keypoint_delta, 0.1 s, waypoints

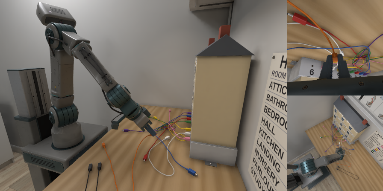R 30 314 549, 54 80 26, -41 -1 91, 11. Base. Camera 1268, 0 26 96, 100 2 0

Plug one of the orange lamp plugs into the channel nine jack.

R562503538493501420526502403 B500500500
